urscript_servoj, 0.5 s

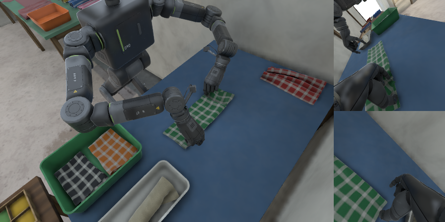R joints 81 38 -84 92 62 -75 52, 541 -160 70, -24 -2 -97, 97 7 -24, 48, tips 15 4 125, 15 90 126, 6 44 74, -10 40 66, -21 39 60. L joints 57 49 -65 100 94 -64 -49, 430 150 18, -1 0 -100, -3 100 0, 29, tips 15 -16 124, 15 -77 126, 7 -43 74, -10 -40 66, -22 -39 60. Torso joints 271. Base. Camera 778 -454 740, -48 39 -79, 74 66 -12
servoj([1.4143, 0.6663, -1.4609, 1.6119, 1.0806, -1.3023, 0.9137]) # right
rq_move(128) # right
set_thumb([0.015, 0.004, 0.125]) # right
set_index([0.015, 0.090, 0.126]) # right
set_middle([0.006, 0.044, 0.074]) # right
set_ring([-0.010, 0.040, 0.066]) # right
set_little([-0.021, 0.039, 0.060]) # right
servoj([0.9926, 0.8515, -1.1290, 1.7416, 1.6326, -1.1217, -0.8480]) # left
rq_move(177) # left
set_thumb([0.015, -0.016, 0.124]) # left
set_index([0.015, -0.077, 0.126]) # left
set_middle([0.007, -0.043, 0.074]) # left
set_ring([-0.010, -0.040, 0.066]) # left
set_little([-0.022, -0.039, 0.060]) # left
set_torso([0.271])
set_base([0.000, 0.000, 0.0000])

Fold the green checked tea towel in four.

set_middle([0.006, 0.044, 0.073]) # right
set_ring([-0.010, 0.041, 0.066]) # right
servoj([1.0001, 0.8754, -1.1136, 1.7571, 1.6505, -1.1340, -0.8493]) # left
rq_move(176) # left
set_index([0.015, -0.078, 0.125]) # left
set_middle([0.006, -0.043, 0.074]) # left
set_little([-0.021, -0.039, 0.060]) # left
set_base([0.000, 0.000, 0.0002])
